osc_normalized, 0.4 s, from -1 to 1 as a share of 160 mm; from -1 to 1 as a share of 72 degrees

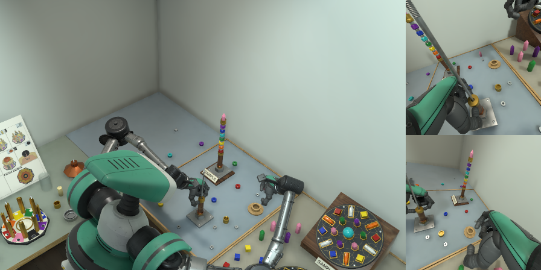R 585 -194 966, -22 22 -95, 70 71 0, 24, tips 17 20 106, 17 74 108, 6 44 74, -10 40 66, -21 40 59. L 460 3 862, 4 -30 -95, -98 -18 2, 13, tips 17 -25 106, 18 -63 107, 7 -44 74, -10 -40 66, -21 -39 59. Base. Camera -415 -885 2257, 54 55 -64, 74 -68 4

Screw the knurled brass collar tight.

[0.000, 0.000, 0.000, 0.000, 0.000, 0.000, 0.49, 0.000, 0.000, 0.000, 0.000, 0.000, 0.000, 0.000, 0.000, 0.000, 0.000, 0.000, 0.000, 0.000, 0.000, 0.000, -0.017, -0.001, 0.000, -0.010, -0.004, -0.554, 0.81, 0.000, 0.000, 0.000, 0.003, 0.007, 0.000, 0.000, 0.000, -0.026, 0.000, 0.001, -0.026, 0.004, 0.000, -0.020, 0.000, 0.000, 0.000]
